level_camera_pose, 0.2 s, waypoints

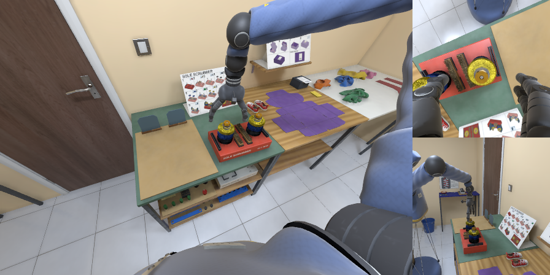R 107 453 557, 0 100 1, -100 0 6, 145, tips 0 -83 179, 15 84 179, -15 85 179. Head -12 47. Camera 1451, 0 73 68, 100 0 0
R527613389500600501400500506145t500500500i500500500m500500500 E500500

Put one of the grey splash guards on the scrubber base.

R526613390500600501400500506149t500499498i500497499m500497499 E498500
